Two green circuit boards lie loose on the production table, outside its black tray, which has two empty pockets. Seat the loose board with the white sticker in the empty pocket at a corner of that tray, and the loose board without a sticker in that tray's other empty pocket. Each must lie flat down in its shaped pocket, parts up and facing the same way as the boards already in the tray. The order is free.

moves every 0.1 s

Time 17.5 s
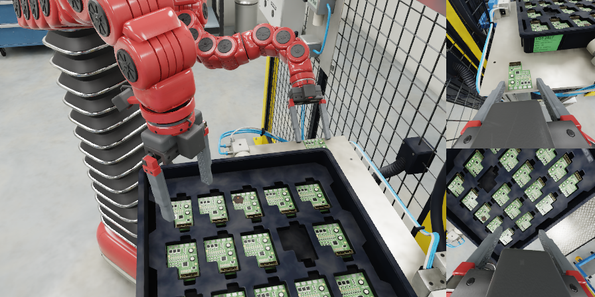C541 R484609344509600498441504420080e444544382 L557654436512560421401500484069e500621498

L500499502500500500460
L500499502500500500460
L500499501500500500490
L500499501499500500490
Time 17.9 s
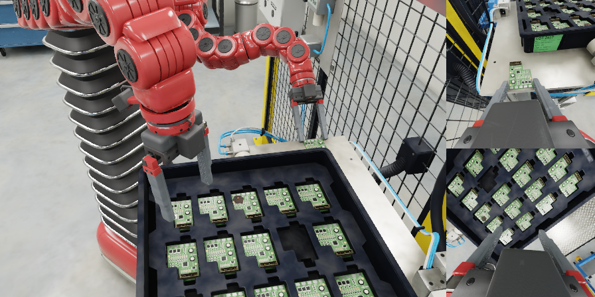C541 R484609344509600498441504420080e444544382 L557654436512560421401500484054e500621498

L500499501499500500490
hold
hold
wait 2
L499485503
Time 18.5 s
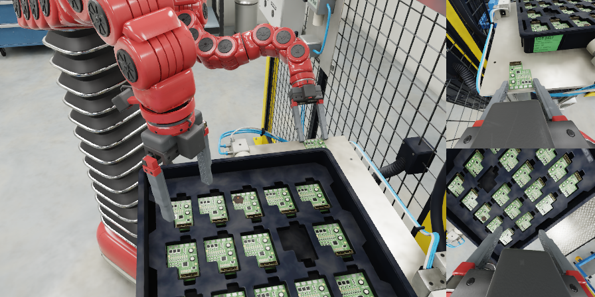C541 R484609343509600498441504420080e444544382 L557654436512560421401500484054e500621498

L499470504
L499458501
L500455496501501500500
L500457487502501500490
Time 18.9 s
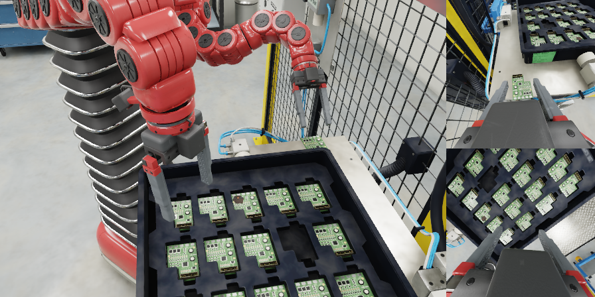C541 R484609344509600498441504420080e444544382 L556640435512561421401500485051e501615496

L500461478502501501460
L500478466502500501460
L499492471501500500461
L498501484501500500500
